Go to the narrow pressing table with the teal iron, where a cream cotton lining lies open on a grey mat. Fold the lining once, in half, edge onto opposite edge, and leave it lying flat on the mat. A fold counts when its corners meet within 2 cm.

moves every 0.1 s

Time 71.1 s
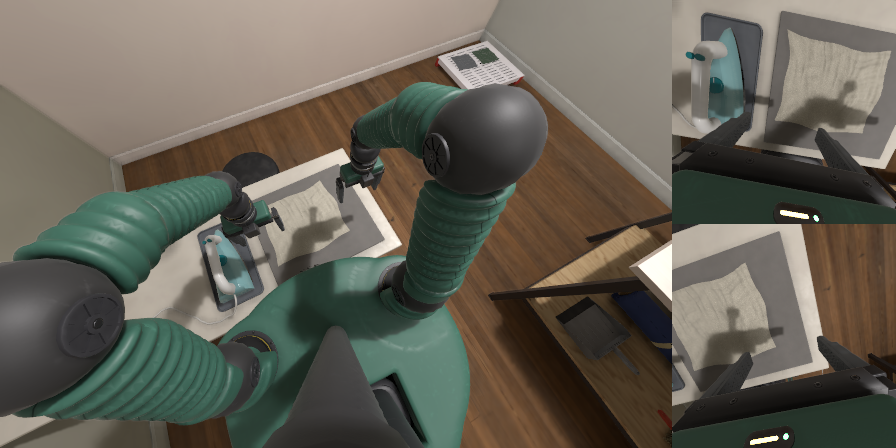C569 R515660337500600500592500540110e531538282 L442659301500600500592500540110e446537244

R500499499500500500495 L500499499500500500495
R499499498500497500500 L501499498500503500500
R498498496500492500487 L501499497500507500482
R497498493500485500500 L502498495500513500500
R495498490500479500486 L503498493500519500486
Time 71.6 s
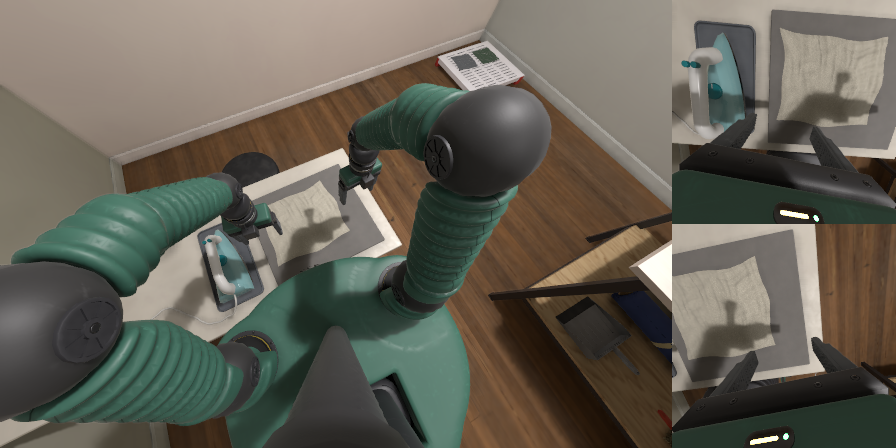C569 R514660335500600500584500554086e531537282 L443659300500600499596500526085e446537243

R494499488500474500500 L503499492500524500500
R493499487500472500486 L503499492500526500486
R494499487500471500500 L503500492500526500500
R493500488500471500484 L503501492500526500484
R494504488500472500500 L504503492500526500500
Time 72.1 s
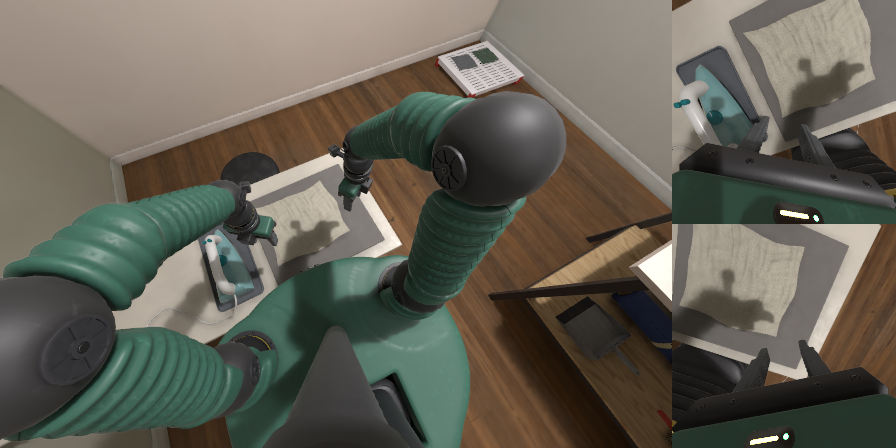C569 R511661329500600500546500589049e532537279 L445660296500600500598500479049e446536241

R494507488500472500491 L503507492500525500491
R494511489500471500500 L503512493500525500500
R494516490500472500496 L503517493500525500496
R495524490500472500500 L503524493500526500500
R495531490500472501495 L503532493500526500495
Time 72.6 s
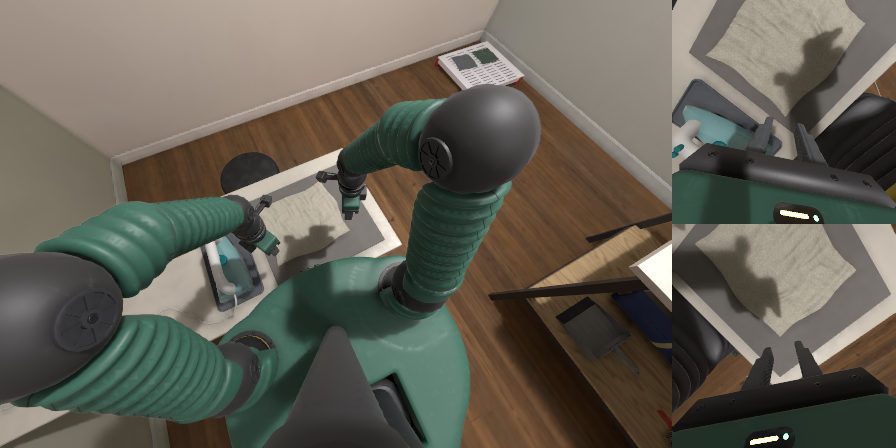C569 R508670324501600500495500600033e530538283 L446670293500600499577500437033e445538245

R495538491500472501500 L503539494500525500500
R496543492500472500500 L502544495501525500500
R497538493501476500500 L502540495501522500500
R497528494501482501500 L502530496500516500500
R499516496501489501500 L501516497500510500500
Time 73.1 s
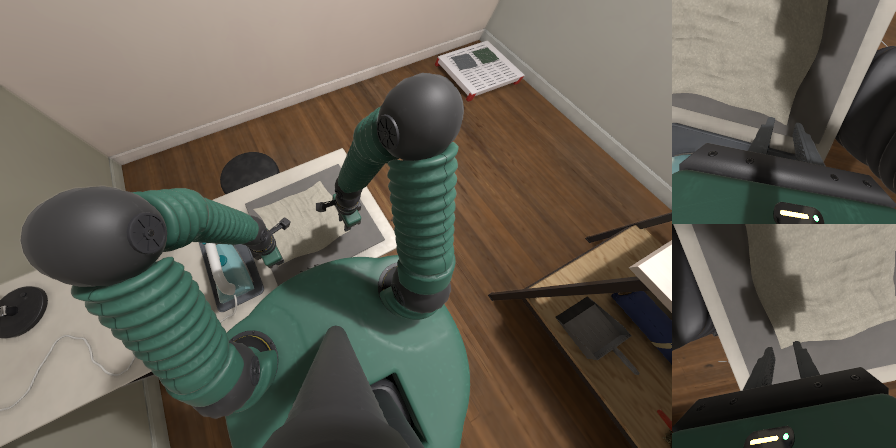C569 R506690321500600500455500589033e522547298 L448690290500600499548499413033e443547263

R500505497500495500497 L501505498501504500497
R500499498500499500497 L500499498501500500497
hold
L500499499
L500499500500500500500
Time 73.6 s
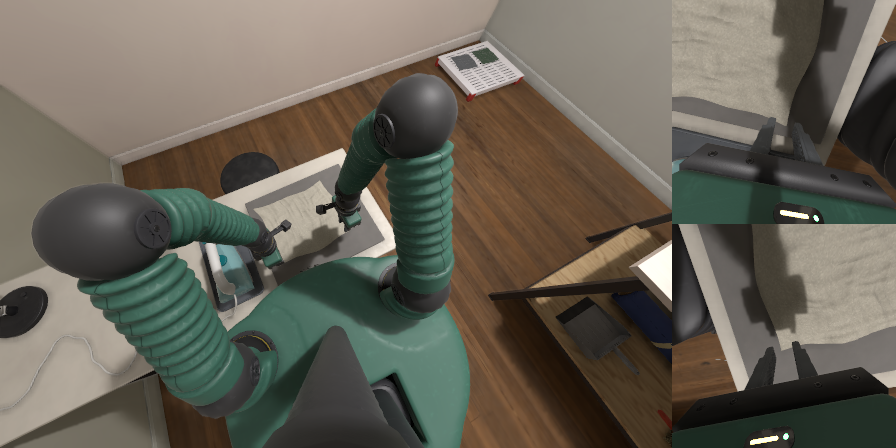C569 R506690321500600500453500588030e522548300 L448690290500600500547500412030e443548265

hold
hold
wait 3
R500498499 L500498498
hold
L500498499
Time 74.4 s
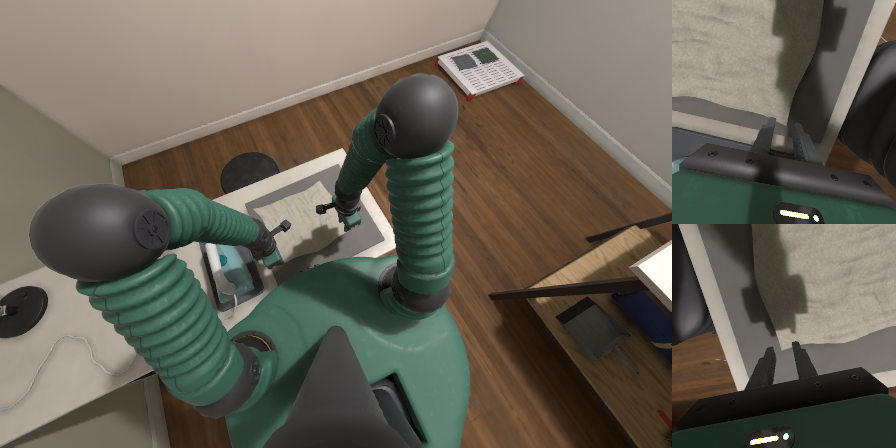C569 R506690321500600500453500588030e522548300 L448690290500600500547500412030e443548265

R501498499
hold
hold
R501504501 L499504500
R502513504 L496513501
R502520506500501499500 L494520501
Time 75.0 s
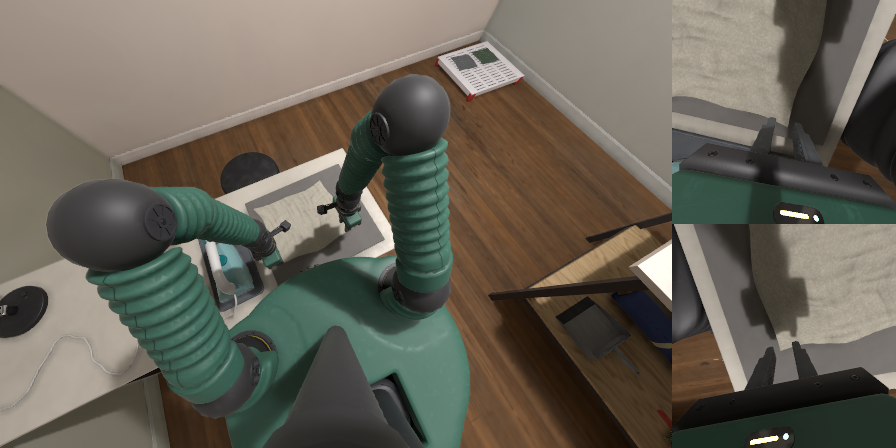C569 R507694322500600500453500588030e521550303 L446694291500600500547500412030e442550268

R502523506 L494523502
R502521504 L496521501
R502516502 L498516500
R501513500 L499513499
R501512499 L500512499
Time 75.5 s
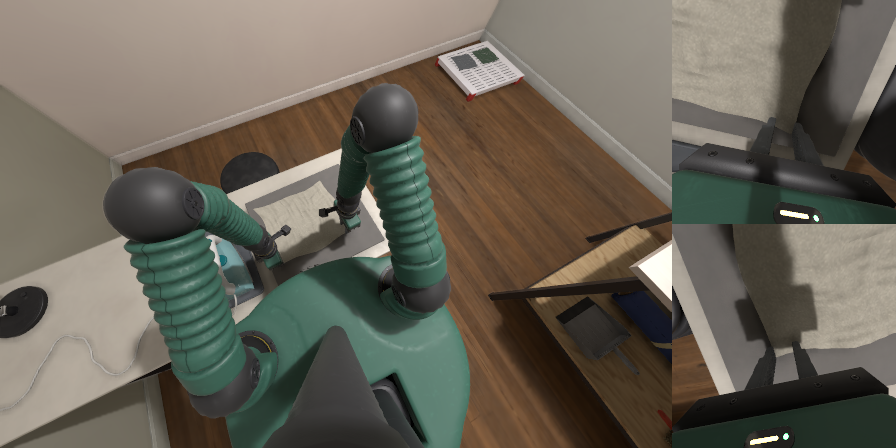C569 R507704324500600500453501589030e515558311 L445704291500600500547500412030e443558276

R501508499 L500508499
R500503500 L500503499
hold
hold
R500501499500500500500
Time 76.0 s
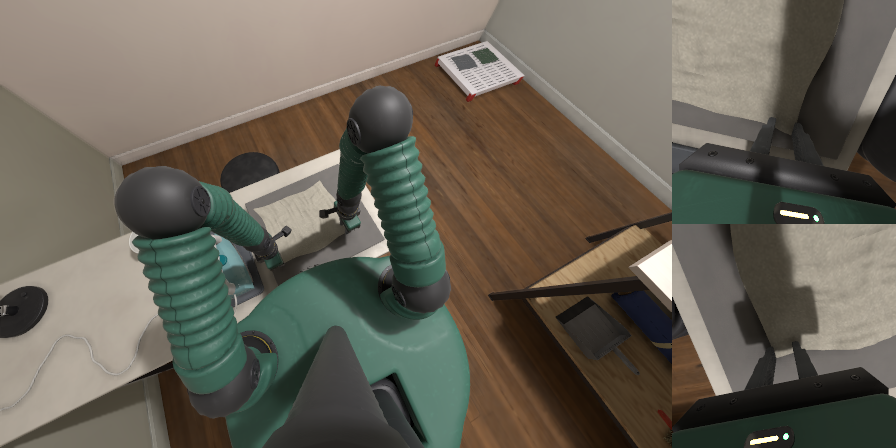C569 R507705324500600500453500589030e514560312 L445706292500600500547500412030e444560279

L500501500
hold
R500501500500500500492 L500501499500500500492
L499502499
R501501500500500500492 L499502499500500500492
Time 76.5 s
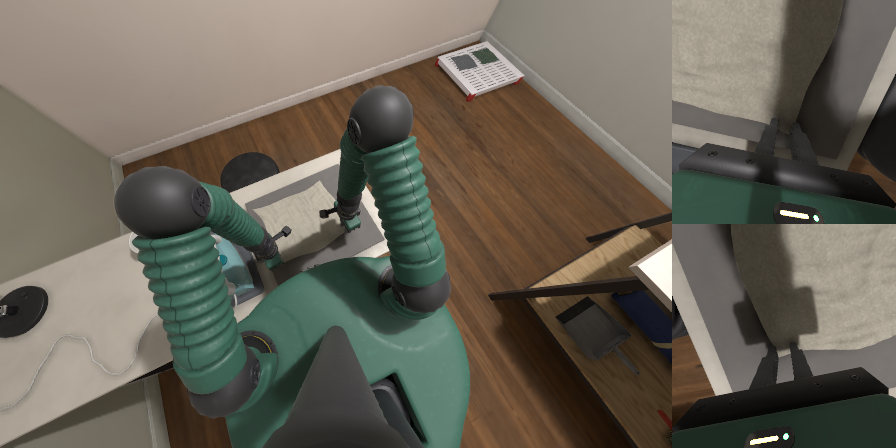C569 R507705324500600500453500588016e514560312 L445706292500600500547500412022e444560279

L499502500500500500492
R501501500500500500493
L499502500500500500494
R500501501500500499497
L499502499500500500496
